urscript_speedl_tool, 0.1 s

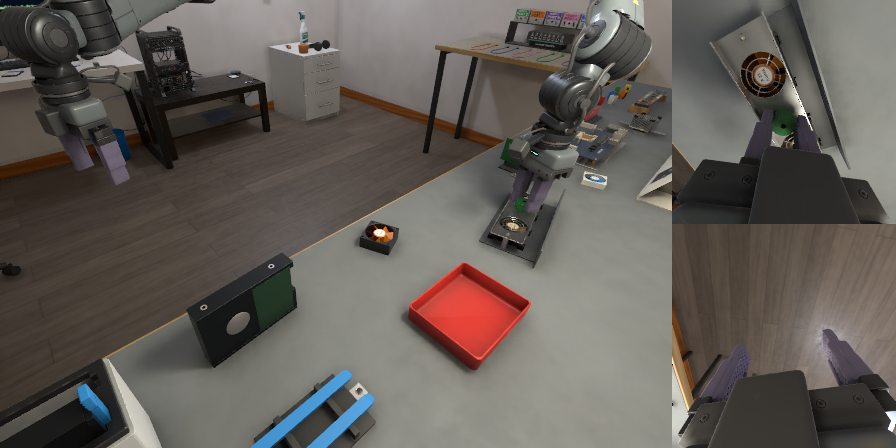R -415 295 544, 0 100 0, -88 0 48, 94. L 385 380 582, 0 100 0, 33 0 -95, 29. Base. Camera 439, 0 61 80, 100 -1 0

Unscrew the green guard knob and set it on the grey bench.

speedl(in_tool([0.000, 0.000, 0.000, 0.00, 0.00, 0.00]), a=5) # right
rq_move(0) # right
speedl(in_tool([-0.002, 0.004, 0.000, 0.03, 0.01, -1.81]), a=5) # left
rq_move(213) # left
set_base([0.000, 0.000, 0.00])
